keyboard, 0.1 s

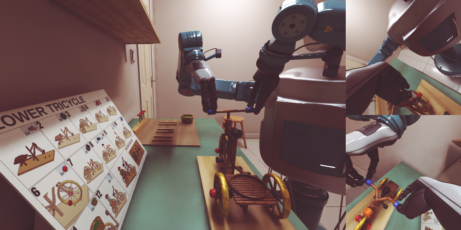R 106 97 454, 20 98 0, -4 1 -100, 5, tips 14 39 123, 21 64 127, 2 53 123. L 234 99 446, -21 98 3, -27 -3 -96, 10, tips 15 -32 124, 21 -52 124, 4 -61 125. Base. Camera 1121, 0 25 97, 100 1 0

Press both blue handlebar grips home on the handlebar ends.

R> x5 thumb 0 -1 0 index -1 -3 -1 middle 0 5 2 L> z17 thumb 0 1 0 middle 0 -1 0
